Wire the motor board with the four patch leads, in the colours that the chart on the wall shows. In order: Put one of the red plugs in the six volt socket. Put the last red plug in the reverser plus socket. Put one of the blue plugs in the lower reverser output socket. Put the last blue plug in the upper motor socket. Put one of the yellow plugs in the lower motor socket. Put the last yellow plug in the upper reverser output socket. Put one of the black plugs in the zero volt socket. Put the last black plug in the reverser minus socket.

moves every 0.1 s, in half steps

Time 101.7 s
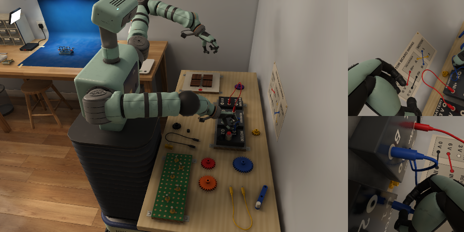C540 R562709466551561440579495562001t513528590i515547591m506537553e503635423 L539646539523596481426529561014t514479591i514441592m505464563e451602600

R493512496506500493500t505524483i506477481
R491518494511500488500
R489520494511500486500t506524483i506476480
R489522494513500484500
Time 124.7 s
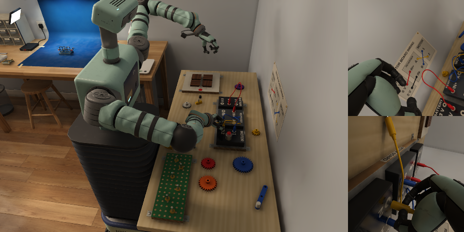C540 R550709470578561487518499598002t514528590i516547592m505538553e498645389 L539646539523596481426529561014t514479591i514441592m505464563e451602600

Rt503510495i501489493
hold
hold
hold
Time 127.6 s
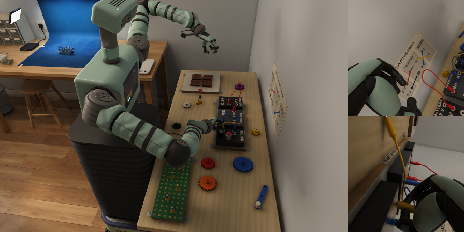C540 R549712469580560497517482597000t512531589i515549593m505538552e493656384 L539646539523596481426529561014t514479591i514441592m505464563e451602600

R500496502t500499500i500501500
R500496500t500499500i500502500
R500492502t500498500i500502500
R497488504t500498500
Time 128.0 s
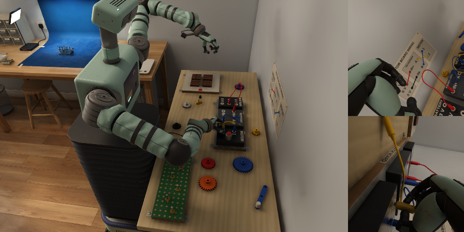C540 R550711469580560497517482597004t511529589i515552594m505538552e493655384 L540646539523596481426529561014t514479591i514441592m505464563e451602600

R495484503t501494501i499506498m500499503
R496484501t502493501i499504498m500500505
R498488500t503495501m500500505
Rt502499501i500500499m500500505
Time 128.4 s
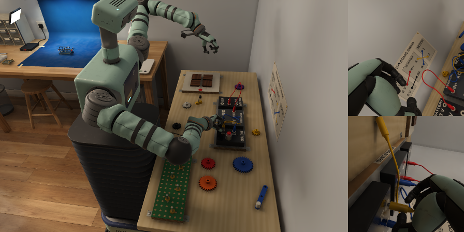C540 R549709470580560497517482597012t513522590i514556592m505538557e494654384 L539646539523596481426529561014t514479591i514441592m505464563e451602600

Ri500499500m500500505
Rm500499504
Rt500502500i500497500m500499503
R500498500t501505500i501495500
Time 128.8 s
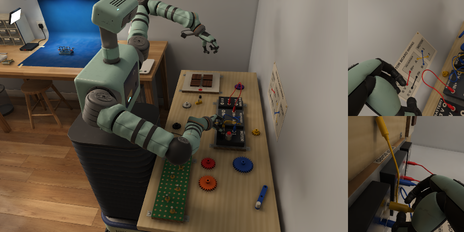C540 R550709470580560497517482597009t514524591i515554592m505536562e494654384 L539646539523596481426529561014t514479591i514441592m505464563e451602600

R502498498i501495500m500500501
Ri501495500
Rt500497500i500495500
Ri500497500
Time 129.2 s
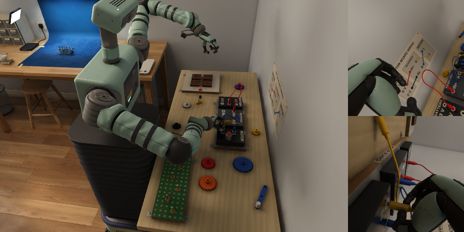C540 R550709470580560497517482597003t515527591i515549592m505536562e494654384 L539646539523596481426529561014t514479591i514441592m505464563e451602600

Rt500500499i500498499
Rt501504498i501497497m500500498
Rt501506498i501496497m500500497
R498498500i501495498
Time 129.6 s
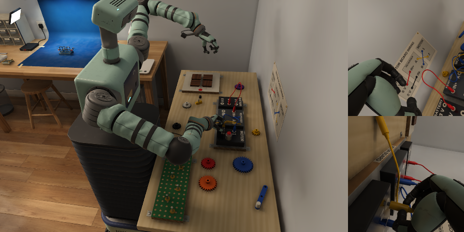C540 R550709470580560497517482597003t515527590i516547591m505536560e494654384 L539646539523596481426529561014t514479591i514441592m505464563e451602600

Rt500505498m500500497
R496498499m500500497
Rt501506498i501495498
Rm500500497
hold
R498498498t502513494i502489493m500500498
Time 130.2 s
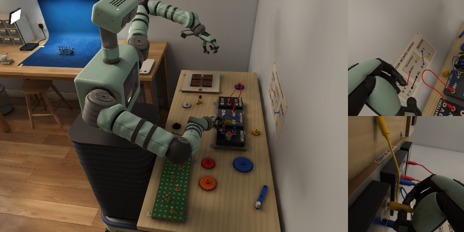C540 R550709470580560497517482597002t514527590i516547591m505537556e494654384 L539646539523596481426529561014t514479591i514441592m505464563e451602600

R496500497t503521488i503482487m500501499
R495504495504500501500t504525483i505479482m500501499
R495510493513500498500m500501498
R497514493519500496500t505525482i506477481
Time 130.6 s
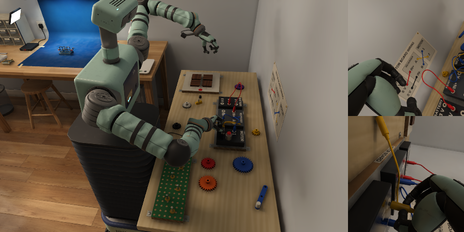C540 R550709469580560499517478596001t513528590i516547591m505537554e492656383 L539646539523596481426529561014t514479591i514441592m505464563e451602600

R497518493523500497500e468552485
R497522493523500499500t506524483
R497526493521500496500
R497524493517500497500
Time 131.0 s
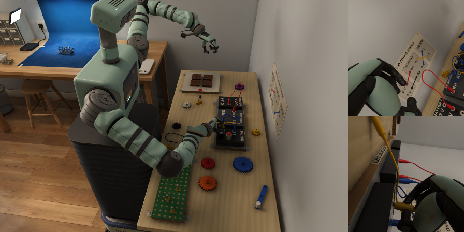C540 R550711469582556509516462591000t510531588i515548592m505538553e485667380 L539646539523596481426529561014t514479591i514441592m505464563e452602600

R495520493
R497512495498500502500t509522486
R498506498487500503500
R498502500485500503500
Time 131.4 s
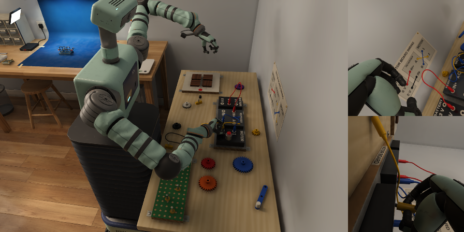C540 R549712469582557508516463592000t508531588i515548592m505538553e486666380 L539646539523596481426529561014t514479591i514441592m505464563e452602600

R498502498491500502500
hold
R497504495498500500500
hold
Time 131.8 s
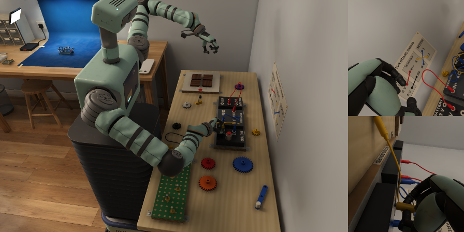C540 R550711469581558506516467593000t509531588i515547592m505538553e487664380 L539646539523596481426529561014t514479591i514441592m505464563e451602600

hold
R498502500t505512494i503486492
R499498504t500501500i500499500
R499498504t500499500i500501500
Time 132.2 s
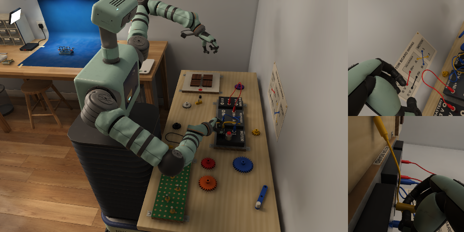C540 R550711469581558506516467593000t509530589i515548592m505538553e488664381 L539646539523596481426529561014t514479591i514441592m505464563e451602600

R500496502t500499500i500501500
R498492500t501498499i500501499
R496488501t501498499i500502499
R496486501t503494501i499506499m500499503
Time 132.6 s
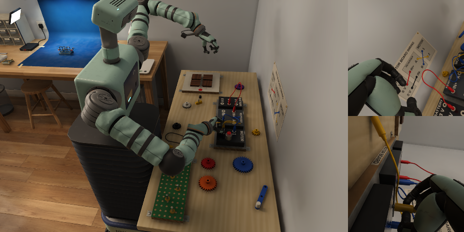C540 R550710470581558506517467593003t509528588i515550592m505538553e488663381 L540646539523596481426529561014t514479591i514441592m505464563e451602600

R496484499t505494502i499506499m500499506
Rt505496502i500504500m500498506
Rt503500501i500501500m500500505
Rm500500504
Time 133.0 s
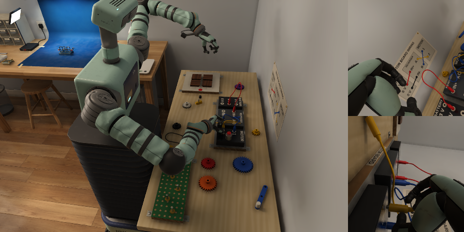C540 R549709470581558506516467593010t514523590i515555592m505536559e488662381 L539646539523596481426529561014t514479591i514441592m505464563e451602600

hold
R496496499t500497500i499503500m500500502
R488490498
R478482498
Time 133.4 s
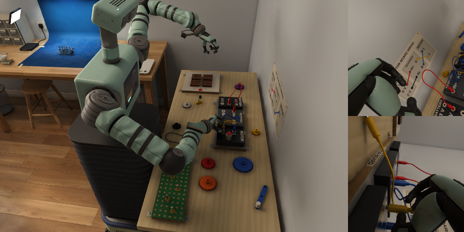C540 R549708470581558506517467593012t514522590i514557592m505536562e488662380 L539646539523596481426529561014t514479591i514441592m505464563e451602600

R468472498i500501500
R462462496e501478484
R464456495e503472484
R468458498e503476486
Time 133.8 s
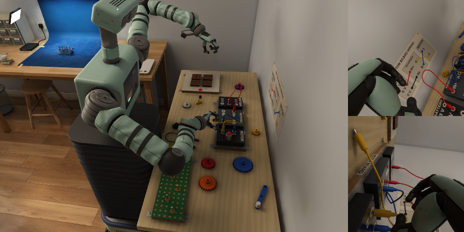C540 R541701469581558506517467593014t514521590i514558592m505536562e488657376 L539646539523596481426529561014t514479591i514441592m505464563e451602600

R480474498
hold
hold
hold
R498496498
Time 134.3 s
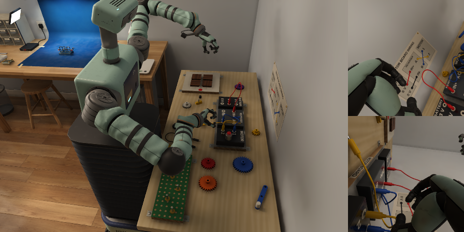C540 R539698469581558506517467593014t514521590i514558592m505536562e488656375 L539646539523596481426529561014t514479591i514441592m505464563e451602600

Rt501498504i500503505m500500504
Rt501490511i500513512m499504520
Rt500478514i501524513m499520536
Rt500474510i503526507m500547538
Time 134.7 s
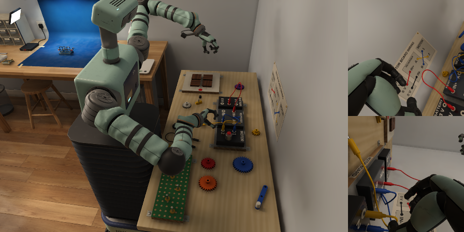C540 R539698469581558506517467593041t514507603i514576605m504544589e488656375 L539646539523596481426529561014t514479591i514441592m505464563e451602600

Rt499479503i505516502m501546524
Rt499488499i505508499m501534508
Rm501517500
Rt499497499
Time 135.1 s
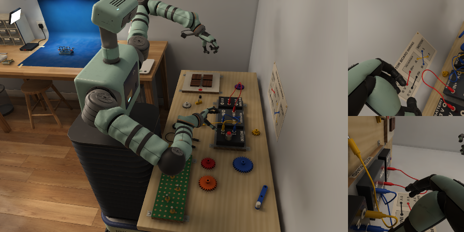C540 R539698469581558506517467593081t513491604i519589604m505586605e488656375 L539646539523596481426529561014t514479591i514441592m505464563e451602600

hold
R498498500500500502500t500506501i500498501m500496500
R500496502502504511500t500512501i500492501m500490500
R502496502504508521500t500516501i500488501m500488500
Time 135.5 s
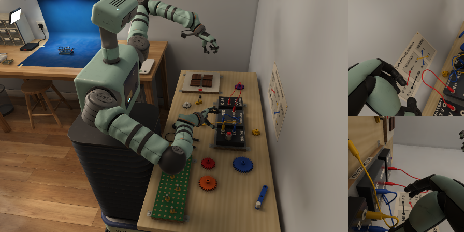C540 R539698470578563505520468592073t513497604i520584606m505583605e489655376 L539646539523596481426529561014t514479591i514441592m505464563e451602600

R504496503503510527500t500513500i500488500m500488500
R505496503502510529500t500512500i500490500m500488500
R504496503503508527500t500513500i500489500m500488500
R504494503505508527500t500515500i500489500m500488500
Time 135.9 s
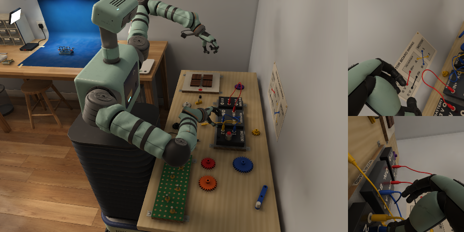C540 R540698470563578501533471590043t513513605i520570606m505568605e493649379 L539646539523596481426529561014t514479591i514441592m505464563e451602600

R504494503505510527500t500513500i500489500m500488500e519462518
R504496503503510527500t500503500i500488500m500489500
R505496503503510527500t500503500i500494500m500495500
R505496503503510527500t500502500i500494500m500496500
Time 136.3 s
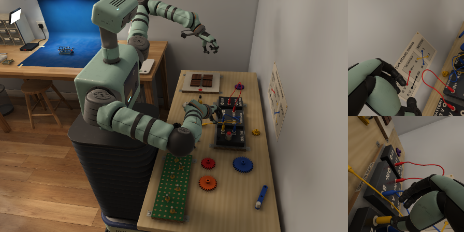C540 R541698471545589499546478586024t513521605i520558606m505557605e496641382 L539646539523596481426529561014t514479591i514441592m505464563e451602600

R504498503503508527500t500511497i500495498m500496498
R506498501503508527500t500501500i500497500m500498500
R506496501503510527500t501510497i500494498m500495498
R504496501503510527500t502520492i499489497m499490496
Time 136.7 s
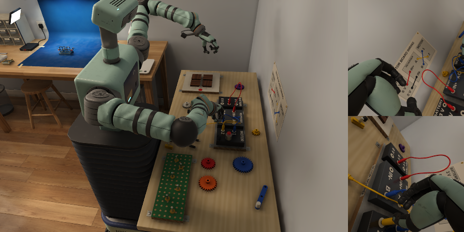C540 R542699472525597498556487582012t513528603i520552604m505553604e499634386 L539646539523596481426529561014t514479591i514441592m505464563e451602600

R504498501503508527500t500497501i500501501m500501501
R505498503503510527500i501505502
R505498503503510527500i501507502
R506500501503508525500
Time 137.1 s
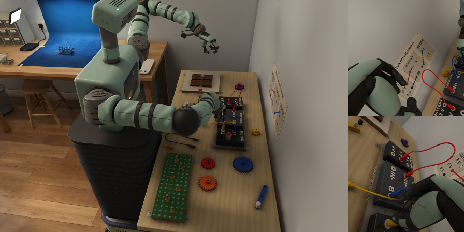C540 R543699473505600499563498578017t513525604i520555606m505555605e501628391 L539646539523596481426529561014t514479591i514441592m505464563e451602600

R510510492503506515500e505492515
R516520483e501508504
R516520481
R513514484
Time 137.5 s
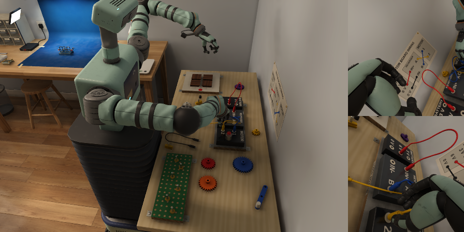C540 R547704470500600500564500576019t513523605i520555605m505555605e501628392 L539646539523596481426529561014t514479591i514441592m505464563e451602600

R506506491
R500498498500500500500
R498496500
hold
Rt500503500i500497500m500497500
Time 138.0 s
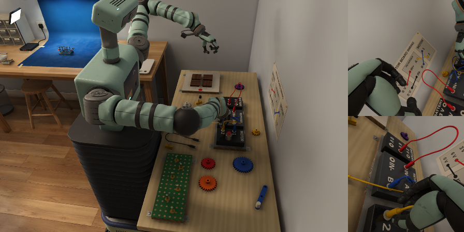C540 R548704469500600500564500577019t513523605i520555605m505555605e501629392 L539646539523596481426529561014t514479591i514441592m505464563e451602600

Rt500506500i500495500m500495500
R498498498i500495500m500495500
Rt500505500i500494500m500494500
Rt500505500i500494500m500494500
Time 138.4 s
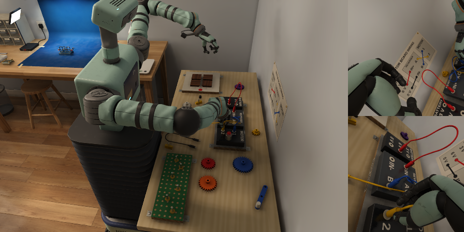C540 R548704469500600500564500577008t513529605i520550606m505550606e501629392 L539646539523596481426529561014t514479591i514441592m505464563e451602600

R496498497t500505500i500494500m500494500
Rt499505500i500494500m500494500
R498498500t500502499i499498499m500499499
R499500504t500506498i499497498m500498498
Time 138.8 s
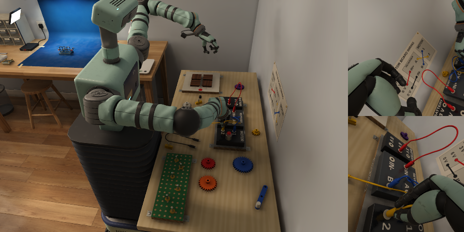C540 R548704469500600500564500577001t513531605i521545606m505545606e501629392 L539646539523596481426529561014t514479591i514441592m505464563e451602600

R501504504t501510496i498496497m500496497
R502504502t501514495i499494497m499493497
R500504500
hold
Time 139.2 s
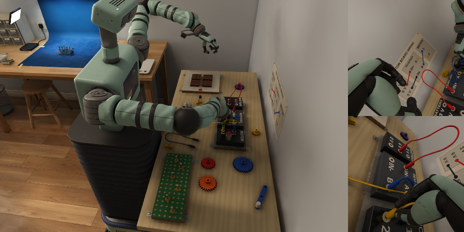C540 R548705470500600500564500577000t513534604i521544606m505543605e501630393 L539646539523596481426529561014t514479591i514441592m505464563e451602600

hold
hold
R493502493t502514495i497491497m500495498
R490504488t502516493i496490496m500493496
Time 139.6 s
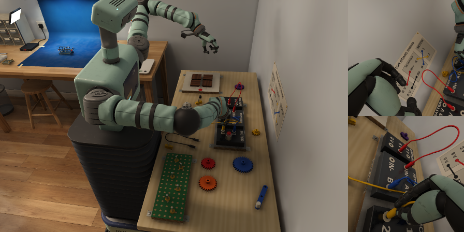C540 R548705470500600500564500577000t513537603i521544606m504541604e501630393 L539646539523596481426529561014t514479591i514441592m505464563e451602600

R492508488
R493512493
R497518493
R499522494
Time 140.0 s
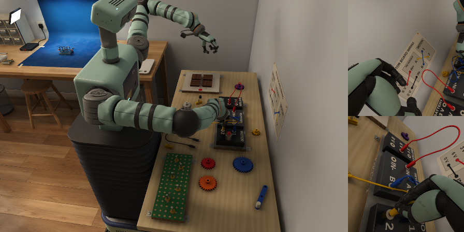C540 R547705469500600501564499577000t513542601i519541605m504539603e501630392 L539646539523596481426529561014t514479591i514441592m505464563e451602600

R499524494m500496498
R499528496t501509496
Rt501506498i499494498m500498500
R500506498t501507497
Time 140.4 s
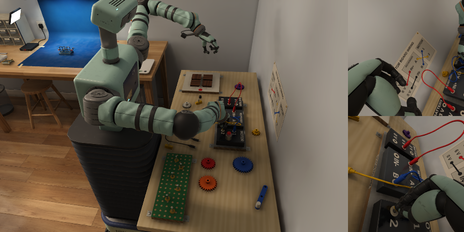C540 R547709469500600501564499577000t513541602i519541605m504538602e501633392 L540646539522596481426529561014t514479591i514441592m505464563e452602600

R498490498t502508496i499494497m500498499
R496480499t502510496i498494497m500497498
R498484500t502510495m500496498
R498492500t502511495
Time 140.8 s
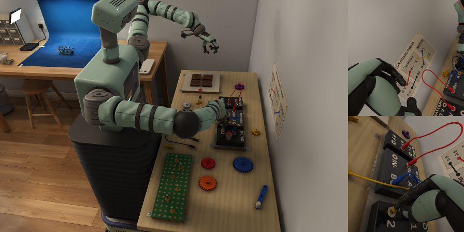C540 R547707469500600500564500577000t513542602i520541605m504539603e501631392 L539646539523596481426529561014t514479591i514441592m505464563e451602600

Rt501508497i498494498m500497499
hold
R496498497t501506498i498495498m501498499
R490502488
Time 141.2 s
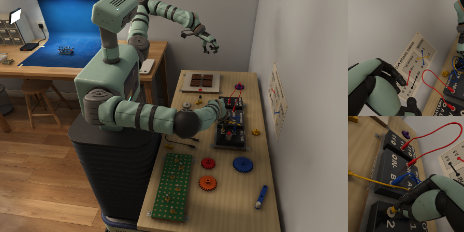C540 R547707469500600500564500577000t513541602i520541605m504539603e501631392 L539646539523596481426529561014t514479591i514441592m505464563e451602600

R486504481
R489508485t501508496i497493497m500496498
R493508494t501510495i497491496
R496510497t501512494i497490496m499495497
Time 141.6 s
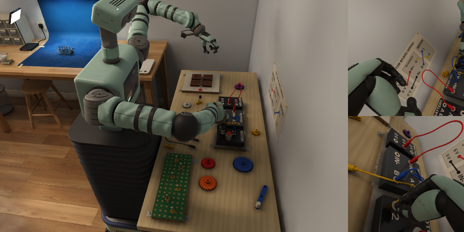C540 R545708466500600500564499577000t514541602i520543606m506539603e500632389 L539646539523596481426529561014t514479591i514441592m505464563e451602600

R498514500
R498520500
R498522500
R498514498i497491496
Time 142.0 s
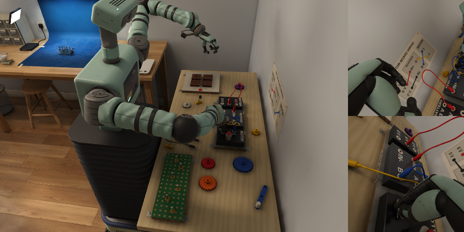C540 R545712466500600500564500577000t514541602i520542605m505538603e500635390 L539646539523596481426529561014t514479591i514441592m505464563e451602600

R498504498
R498490498
R496476497
R498478498
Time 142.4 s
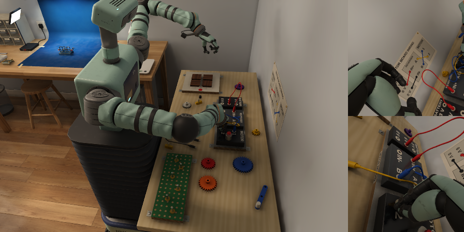C540 R545711466500600500564500577000t514541602i521541605m505538603e500633389 L539646539522596481426529561014t514479591i514441592m505464563e451602600

hold
R496494499
hold
hold
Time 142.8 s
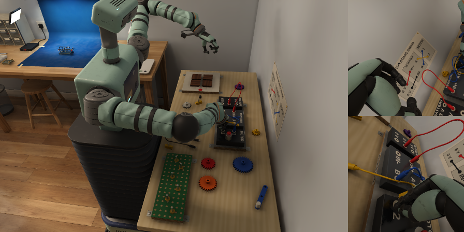C540 R545709466500600500564500577000t514541602i521541605m505538603e500633389 L539646539523596481426529561014t514479591i514441592m505464563e451602600

R495502493
R490506488
R492506490
R497506495
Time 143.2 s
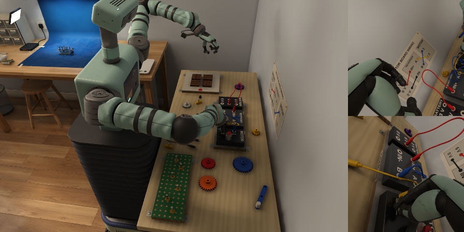C540 R544710465500600500564500577000t514541602i521541605m505538603e499634388 L539646539523596481426529561014t514479591i514441592m505464563e451602600

R498508500
R498512500
R496516499
R496518497
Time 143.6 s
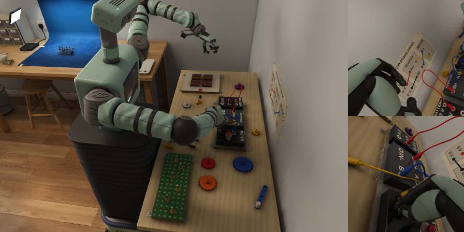C540 R545712465501600501564499576000t514541602i520540605m505538603e499635388 L539646539523596481426529561014t514479591i514441592m505464563e451602600

R496520497
R497516495
R497506495
R497494495
